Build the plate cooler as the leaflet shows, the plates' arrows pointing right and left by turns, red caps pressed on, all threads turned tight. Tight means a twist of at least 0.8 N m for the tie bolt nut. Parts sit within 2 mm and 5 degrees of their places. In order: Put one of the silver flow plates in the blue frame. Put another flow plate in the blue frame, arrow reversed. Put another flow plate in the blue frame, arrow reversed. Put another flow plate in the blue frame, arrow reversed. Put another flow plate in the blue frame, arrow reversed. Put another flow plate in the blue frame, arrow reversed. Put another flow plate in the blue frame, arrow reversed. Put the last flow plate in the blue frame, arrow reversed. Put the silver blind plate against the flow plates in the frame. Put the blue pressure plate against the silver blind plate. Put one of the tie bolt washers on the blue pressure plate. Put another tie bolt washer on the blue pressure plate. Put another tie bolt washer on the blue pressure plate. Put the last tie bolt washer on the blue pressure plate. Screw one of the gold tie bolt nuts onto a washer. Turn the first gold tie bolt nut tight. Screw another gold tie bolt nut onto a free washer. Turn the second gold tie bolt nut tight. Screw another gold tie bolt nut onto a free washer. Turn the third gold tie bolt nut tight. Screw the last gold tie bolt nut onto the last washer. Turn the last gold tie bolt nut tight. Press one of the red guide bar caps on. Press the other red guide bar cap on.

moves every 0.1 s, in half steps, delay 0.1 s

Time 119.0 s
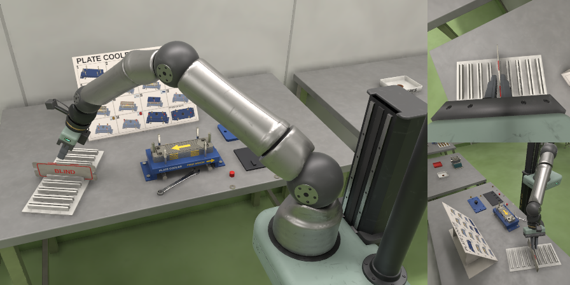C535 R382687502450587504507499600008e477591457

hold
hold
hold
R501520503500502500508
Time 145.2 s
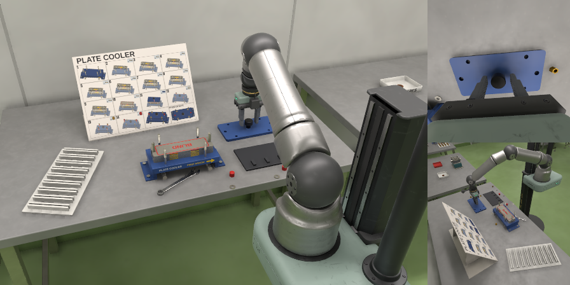C535 R532705581500600500594500534050e528602502

R500500500500500500461
hold
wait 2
R500478500
R499456497
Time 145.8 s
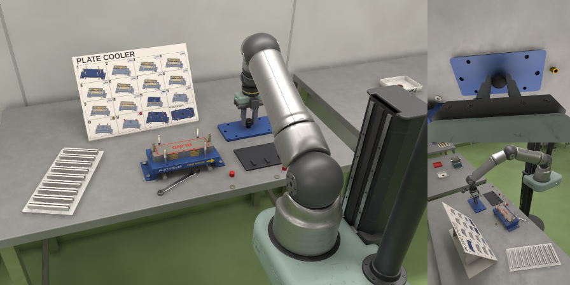C535 R532705580500600500594500534032e528602502

R488422491
R476390480
R459390463
R445402449
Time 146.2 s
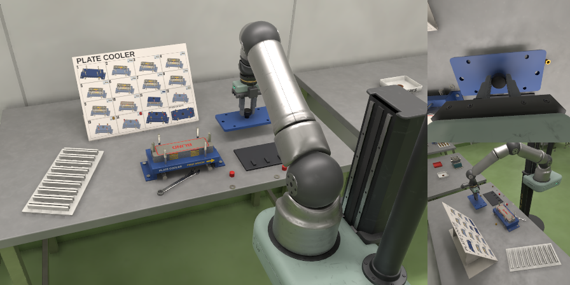C535 R528690577500600500594500534032e527592498

R433420436
R428428432
R425436426
R424444426500502500500
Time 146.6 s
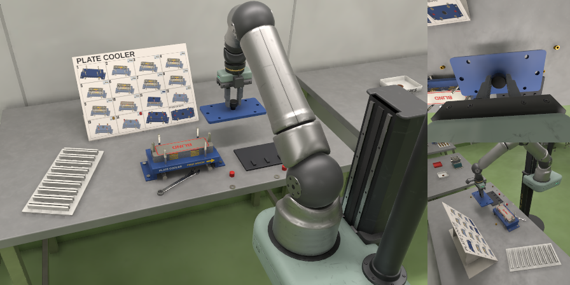C535 R513675563500600500594500534032e520577484

R421452422
R419458422
R419466422
R417474421
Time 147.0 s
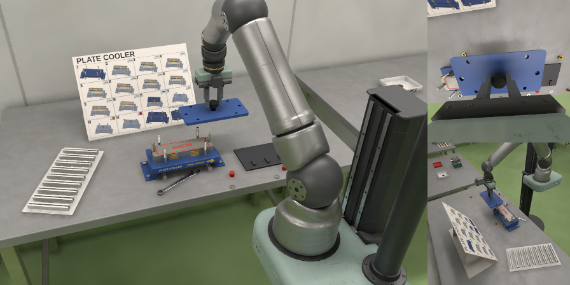C535 R495667546500600500595500532032e513566470

R418484419
R421494422499500502500
R434514436
R453528454
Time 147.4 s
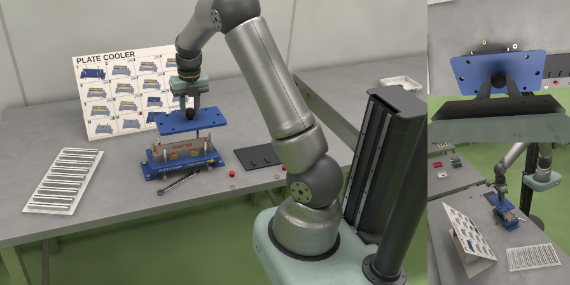C535 R477667529500600500595500532032e508562458

R477532476
R493524491
R502510501
hold
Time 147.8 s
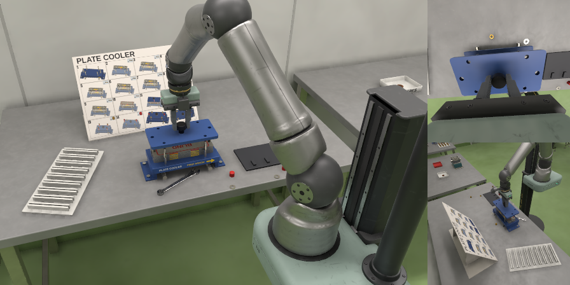C535 R473675524500600500595500532032e504564457

hold
hold
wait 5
R501494498
R500498500
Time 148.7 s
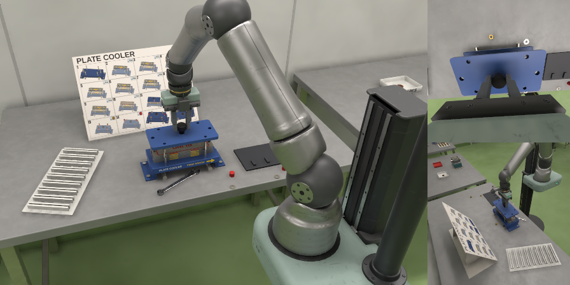C535 R473676524500600500595500532032e504564458

R500500500
R500498500
R501500498
R501500498
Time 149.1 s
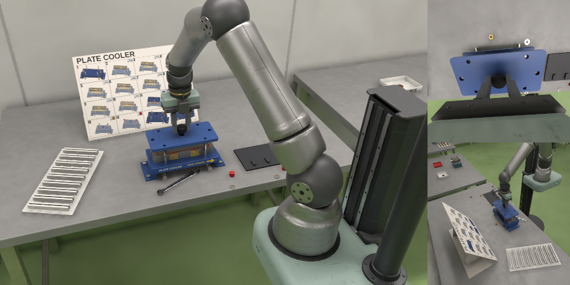C535 R473678525500600500595500532032e503565458

R500500500
R500498500
R501500498
R501500498
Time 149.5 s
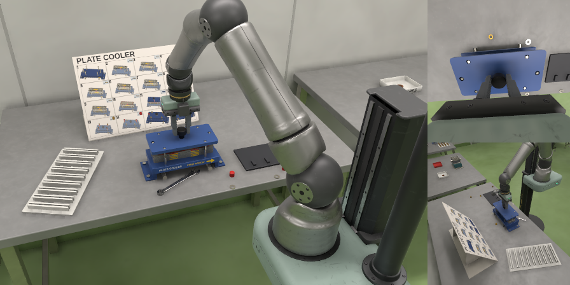C535 R472680525500600500595500532032e502566459

R501500498
R500498500
R500500500
R500500500
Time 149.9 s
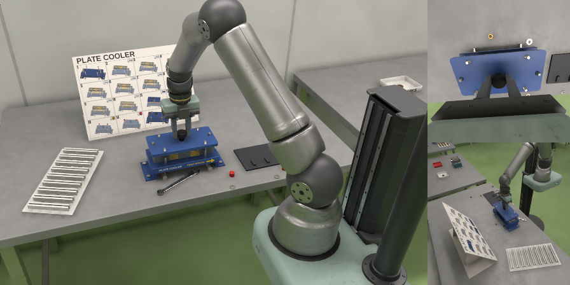C535 R472683524500600500595500532032e501567460

R501500498
R501498498
R501498498
R500498500
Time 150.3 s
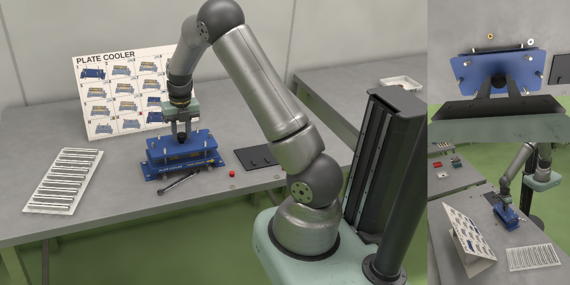C535 R472685524500600500595500532032e501568461

hold
R500492500
hold
hold
R500490500
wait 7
R501500498500500500519
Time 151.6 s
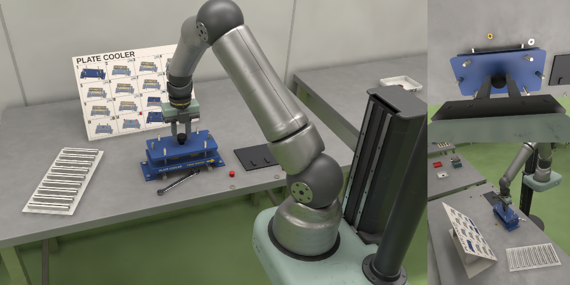C535 R472686524500600500595500533032e500569461

hold
hold
hold
hold
hold
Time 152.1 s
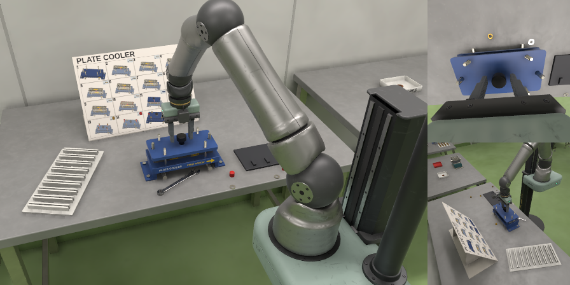C535 R472686524500600500595500533051e500569461

R500496500
R500472500
R508450497
R540456473500504500500
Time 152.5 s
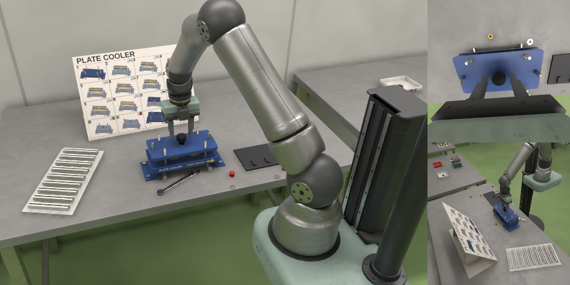C535 R473682524500600500595500533051e501568461

R573478449500510500500
R590506438500512500500
R595532436500512500500
R595550438500512500500
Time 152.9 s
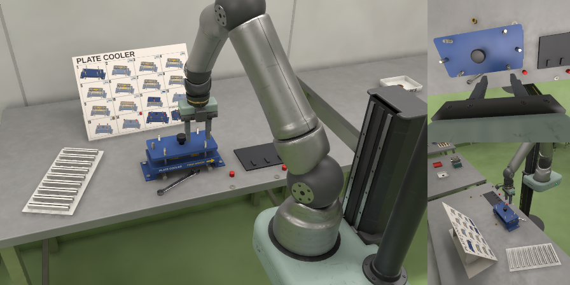C535 R489680513499600500597501526051e510558453

R593558437498512499500
R582566442499510497500
R572570451501508498500
R552566464500506500500
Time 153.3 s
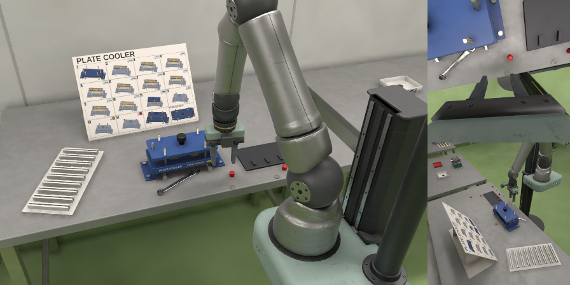C535 R508693500500600500598500518051e515556454

R529552481
R512528492
R503508497
hold
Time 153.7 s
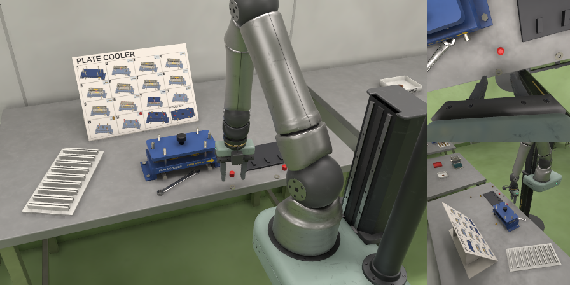C535 R514703496500600500599500516051e517560463

hold
hold
R500500500500502500480
hold
hold
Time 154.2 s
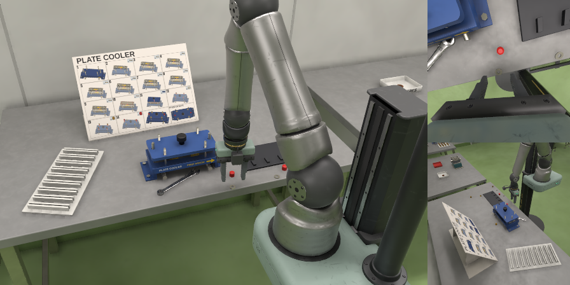C535 R514703496500600500599500515039e517560463

hold
R500512500
R500534500
R499542502
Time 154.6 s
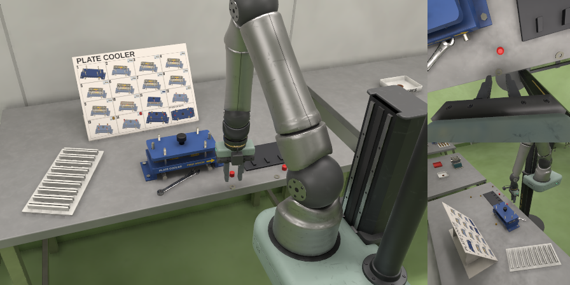C535 R514704496500600500599500515031e517560464

R502536501
R500522500
R500508500
hold
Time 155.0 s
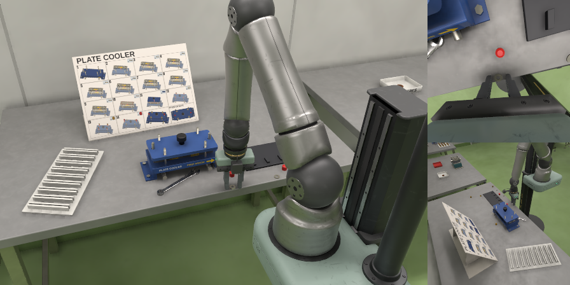C535 R514711496500600500599500515031e517566471

hold
R500502500500498500470
hold
R500502500500500500500
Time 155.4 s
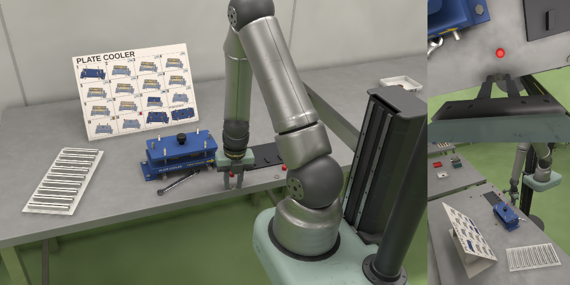C535 R514711496500600500599500516018e517566471

hold
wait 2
R497476501
R490450505
R468428516500498500500
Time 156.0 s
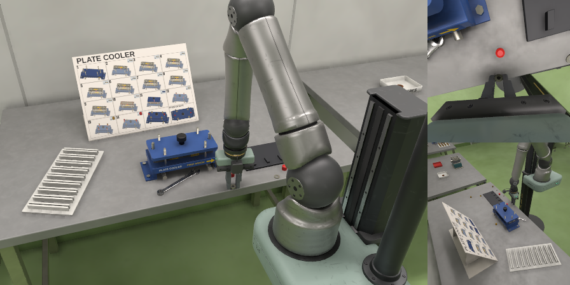C535 R514709496500600500599500516018e517564469

R445416530500496500500
R427416540500496500500
R414422546500494500500
R405430551500494500500
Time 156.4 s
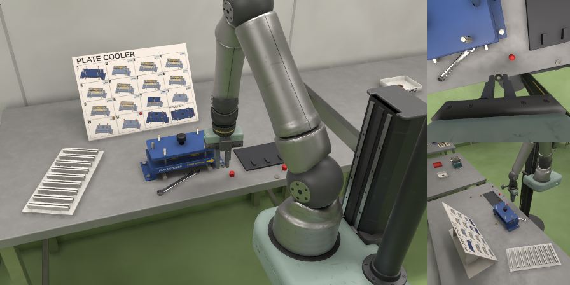C535 R503692502499600500598500518018e513557454

R403436553500494500500
R398444553500492500500
R395454556500492500500
R392466557500494500500
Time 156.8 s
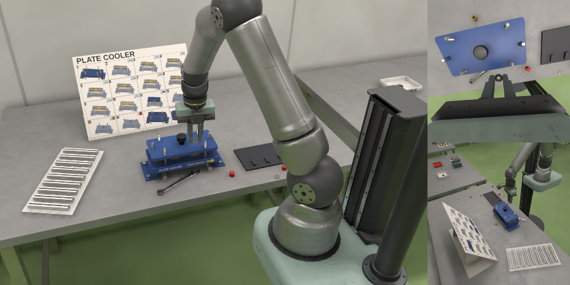C535 R481677513500600500597500523018e507559451

R394480558500494500500
R409510548502494501500
R430538537501494503500
R462548522
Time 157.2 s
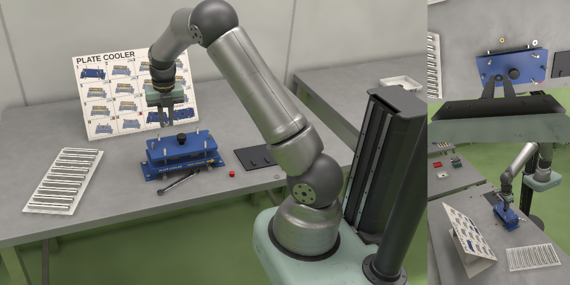C535 R459674525501600500596499528018e496569457

R488542508
R500524500
hold
hold
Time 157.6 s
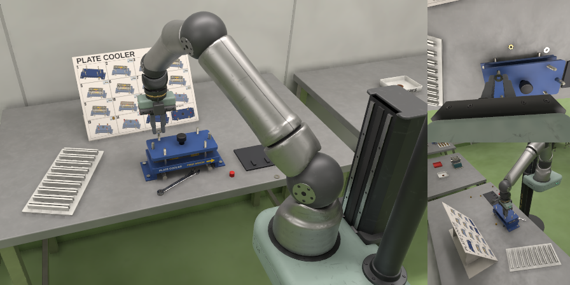C535 R454682528500600500596500529018e492576461

R500500500
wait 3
R500502500
R500506500
R498510499
R497510501
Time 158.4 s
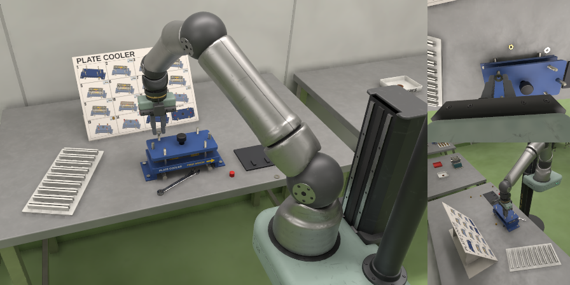C535 R454683528500600500596500529018e492576461

R499510502
R502510501
R501510498
R500510500
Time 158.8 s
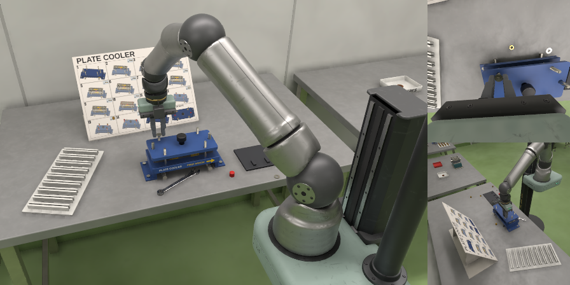C535 R454685528500600500596500529018e491577462

R500510500
R500510500
R500510500
R500510500
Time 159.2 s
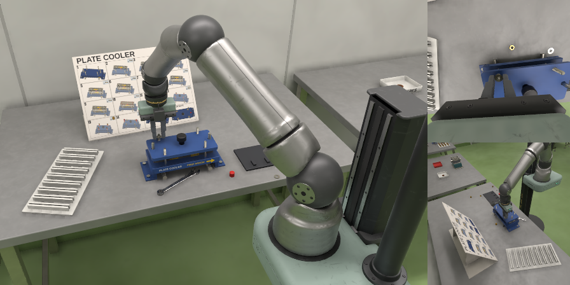C535 R454687528500600500596500529018e490578462

R500510500
R500510500
R500508500
hold
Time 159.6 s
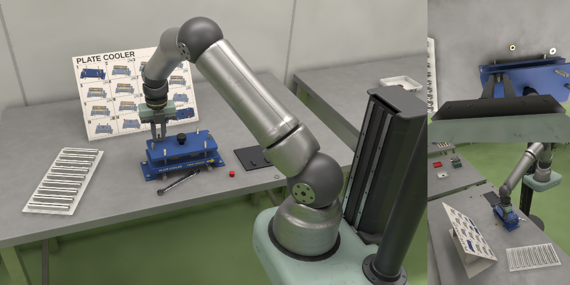C535 R454689528500600500596500529018e490579463

hold
R500502500500500500510
hold
hold
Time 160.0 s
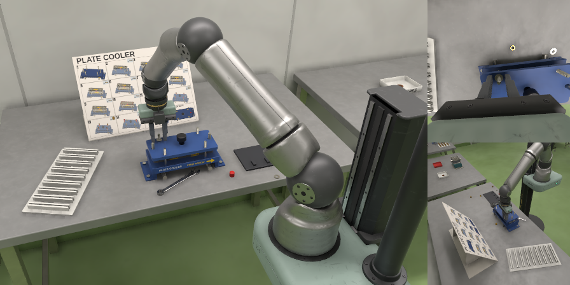C535 R454690528500600500596500529028e490580463

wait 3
R500474500
R507448498500502500500
R534436494500508500500
R567444487500514500500
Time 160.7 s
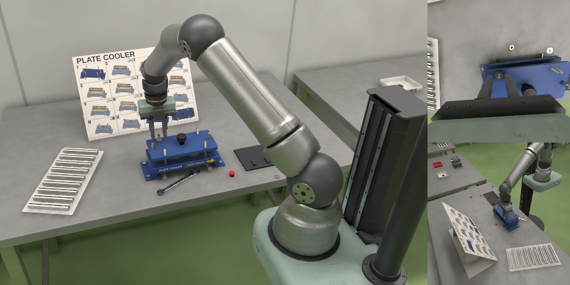C535 R454684528500600500596500529028e491577462

R594464483500518500500
R610486480500522500500
R616502478498524499500
R616508478498524499500
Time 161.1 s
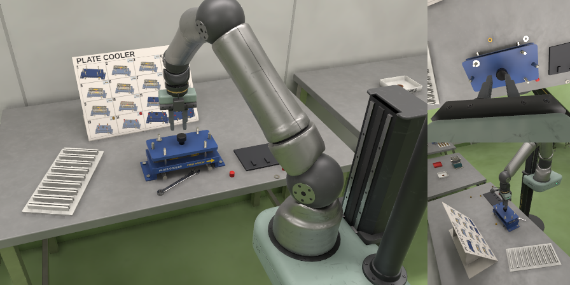C535 R473676525499600500599501515028e502565456

R614514477501524498500
R614520477501524498500
R611524478500524500500
R613526479498524499500
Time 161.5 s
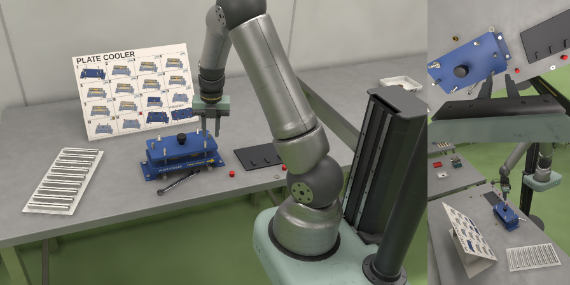C535 R499679519500600500600500497028e511558455

R613528479498524499500
R609532480500522500500
R609538480500522500500
R607544479501522498500
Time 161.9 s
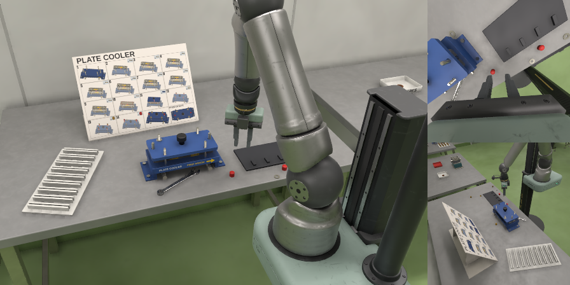C535 R524685515499600500598501479028e520556458

R600552480501520498500
R586556484500518500500
R560554489498512499500
R533544493500506500500
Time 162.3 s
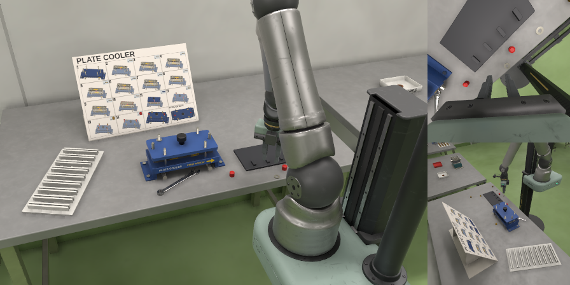C535 R546697510500600500593501464028e529559469

R512524496
R504508500500502500500
hold
hold
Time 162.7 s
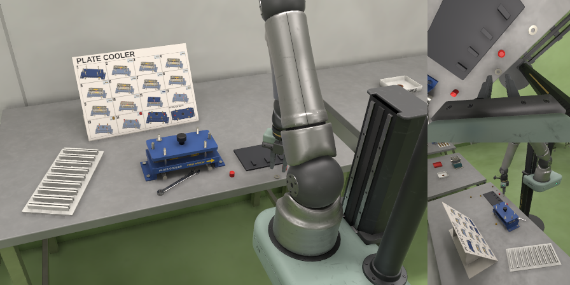C535 R550703509500600500592500461028e533562475

R500498500
hold
hold
hold
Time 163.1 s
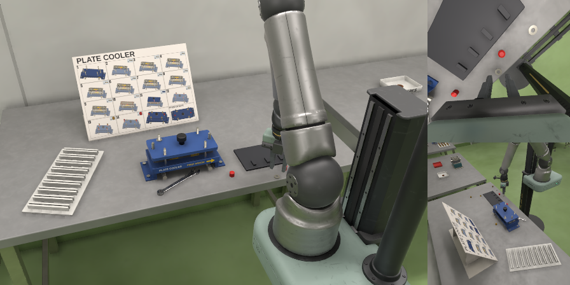C535 R550703509500600500592500460028e533562474

R501524503500500500503
R500544504
R503542503
R502528501
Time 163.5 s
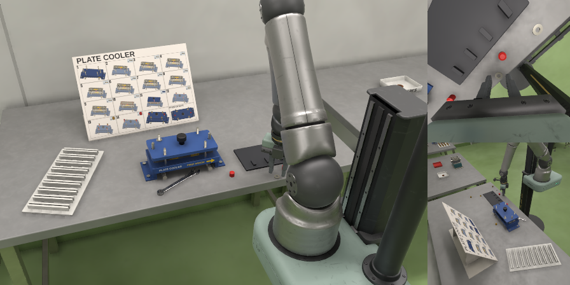C535 R550709510500600500592500461031e534566479

R500514500
hold
hold
R498502499500500500469
hold
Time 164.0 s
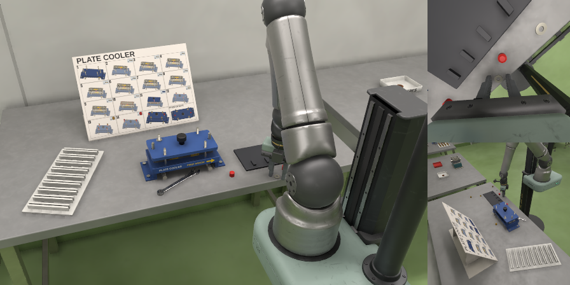C535 R551711510500600500592500460031e536568482

hold
R500502500
hold
hold
R494478500500498500500
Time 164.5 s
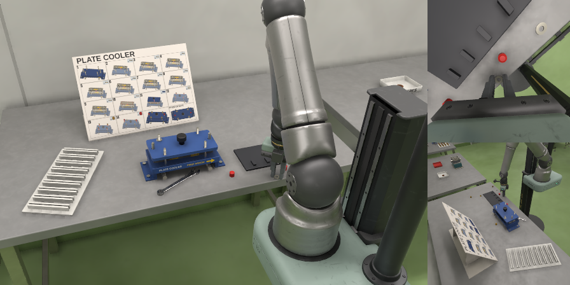C535 R550711510500600500592500460017e536568482

R483454500
R453440499500494500500
R420436501500490500500
R397438499500488500500
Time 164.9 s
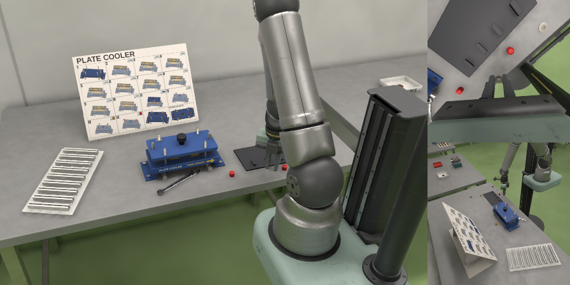C535 R543701510500600500593500464017e530563474

R387444497500486500500
R385450499498486499500
R382454500498486499500
R380458499500484500500
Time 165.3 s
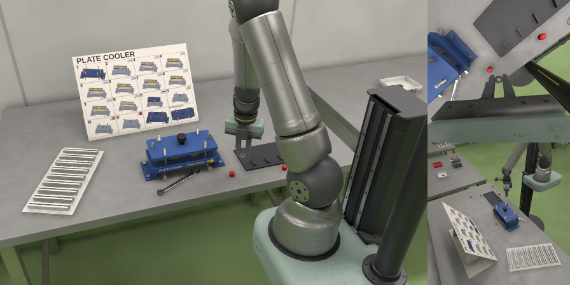C535 R518689510500600500596500474017e517557458

R379462498502484501500
R379464498500486500500
R379468498500486500500
R376474500499484502500
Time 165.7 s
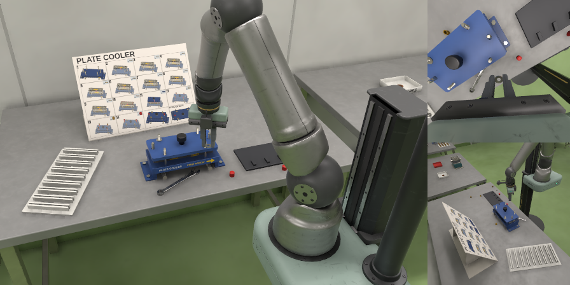C535 R491680510501600500599499485017e508557448

R379480498499484502500
R389494498500486500500
R406508498500490500500
R444524500501494503500
